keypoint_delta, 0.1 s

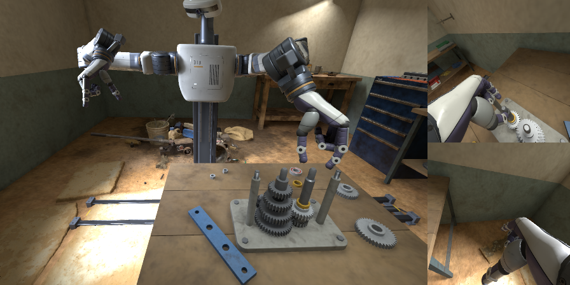R -369 162 645, 29 94 -19, -53 0 -85, 72, tips 15 -12 123, 15 106 124, 7 44 75, -10 40 66, -22 39 60. L 219 193 338, -11 96 -27, -89 3 45, 19, tips 15 -22 125, 16 -70 126, 6 -43 74, -10 -40 66, -22 -39 59. Base. Camera 386, 1 43 90, 100 -3 0

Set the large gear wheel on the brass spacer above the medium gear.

R500500500t500500500i500500500m500500500r500500501l500500500 L508495505483501509516499492t500516500i499483500m500500500r500500500l500500500
